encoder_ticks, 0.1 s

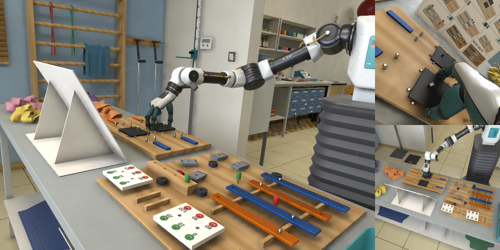R joints 19 56 66 58 -56 -14, 463 -651 39, -2 -4 -100, 99 -14 -2, 76, tips 15 4 125, 23 96 127, 7 94 125, -10 43 56, -22 42 51. Torso joints 332. Base. Camera 1222 129 315, -74 -63 -24, -66 75 7
2268,2683,2794,2712,1406,1884,76,15,4,125,23,96,127,7,94,125,-10,43,56,-22,42,51,332,0,0,2048

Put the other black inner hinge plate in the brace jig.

2270,2679,2789,2709,1409,1880,61,15,20,125,23,95,127,7,81,124,-11,42,56,-22,42,51,332,0,0,2048
